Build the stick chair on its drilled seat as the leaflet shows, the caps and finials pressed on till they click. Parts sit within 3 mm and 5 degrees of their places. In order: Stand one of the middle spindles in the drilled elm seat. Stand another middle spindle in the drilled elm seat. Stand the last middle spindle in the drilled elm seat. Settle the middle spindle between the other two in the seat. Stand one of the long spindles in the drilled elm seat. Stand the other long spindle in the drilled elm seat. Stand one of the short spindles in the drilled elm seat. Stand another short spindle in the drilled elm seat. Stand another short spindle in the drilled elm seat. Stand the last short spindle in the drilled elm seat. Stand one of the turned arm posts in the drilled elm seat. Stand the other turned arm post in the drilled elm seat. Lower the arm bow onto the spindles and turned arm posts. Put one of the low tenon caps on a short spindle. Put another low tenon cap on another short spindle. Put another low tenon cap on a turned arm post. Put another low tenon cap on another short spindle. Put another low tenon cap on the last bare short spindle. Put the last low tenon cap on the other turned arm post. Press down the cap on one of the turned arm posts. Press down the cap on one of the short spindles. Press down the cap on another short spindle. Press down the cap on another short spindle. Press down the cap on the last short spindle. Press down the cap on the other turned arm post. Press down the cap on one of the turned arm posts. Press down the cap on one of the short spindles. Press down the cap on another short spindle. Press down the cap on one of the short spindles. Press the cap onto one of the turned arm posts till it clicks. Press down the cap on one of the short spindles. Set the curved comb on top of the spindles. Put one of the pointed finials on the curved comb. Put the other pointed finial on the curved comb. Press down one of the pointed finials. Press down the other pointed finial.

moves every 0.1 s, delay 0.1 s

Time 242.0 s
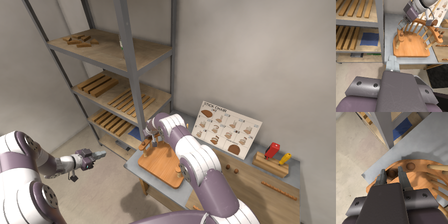C544 R468701401481591538589500545034e502601333 L415676354554557562574503433000e402580296

hold
R501497499
R501492499
R503487499
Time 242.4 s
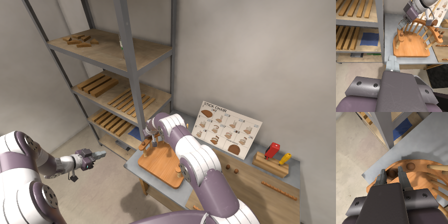C544 R468700401481591538589500545034e502601333 L415676354554557562574503433000e402579296

R510482496500502500500
R519480492500503500500
R532486488500504500500
R542495484499506500500
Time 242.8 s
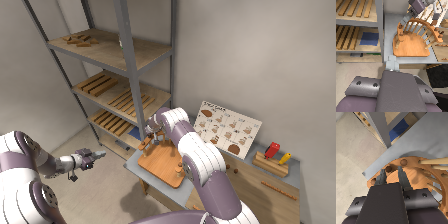C544 R472693399482590539590500543034e505593332 L415676354554557562574503433000e402580296

R547499483499507500500
R548499482500508500500
R549499482500509500500
R549500482499509500500
